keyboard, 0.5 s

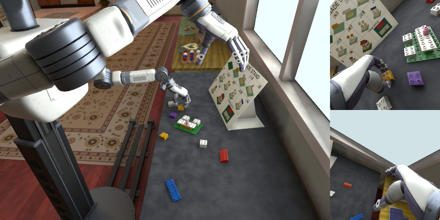R 139 243 572, 0 100 0, 95 0 -31, 96, tips 15 -12 123, 21 106 124, 4 106 125, -13 107 122, -28 104 102. L 55 704 1059, 0 100 0, -99 0 12, 25, tips 15 -26 124, 24 -66 125, 7 -66 125, -10 -40 62, -21 -39 56. Base. Camera 734, -3 57 82, 100 6 0

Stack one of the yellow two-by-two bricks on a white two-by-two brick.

L> d13 r28 s84 k1 e21 x15 ring 0 -1 -4 little -1 -1 -3
